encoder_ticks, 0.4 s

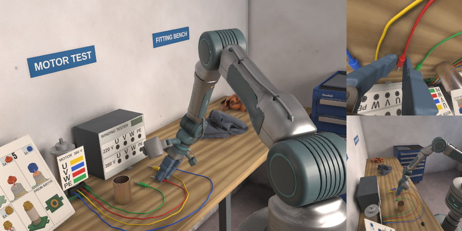R joints 34 58 89 61 35 -84, 644 -261 840, 45 31 -84, -5 95 32, 19. Torso joints 236. Camera -140 625 1498, 59 -74 -33, -80 -60 -6
2433,2709,3060,2739,2450,1093,19,236

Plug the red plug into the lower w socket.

2434,2715,3059,2744,2455,1089,0,235
